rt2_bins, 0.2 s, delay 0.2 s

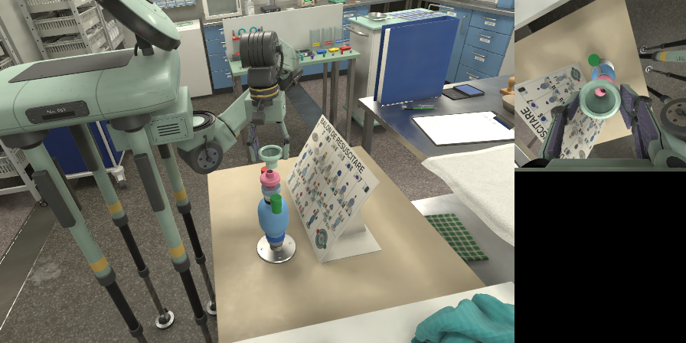R 411 -195 355, 1 -1 -100, -92 38 -2, 63. Base. Camera 302 -865 767, 9 82 -57, 98 -17 -10

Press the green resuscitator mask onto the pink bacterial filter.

0 128 128 127 128 127 128 144 128 128 128
